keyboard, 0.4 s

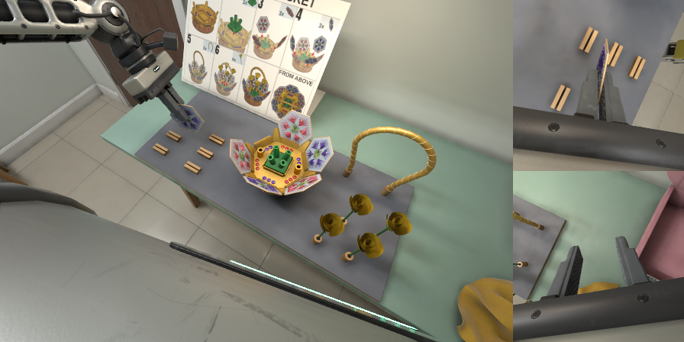R 499 248 111, -6 82 57, 99 0 11, 40. L -171 400 382, 46 85 -25, -29 -12 -95, 4. Base. Head 19 60. Camera 504, 0 87 50, 100 0 0

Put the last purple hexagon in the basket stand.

L> d45 r9 s5 k7 q14 x4
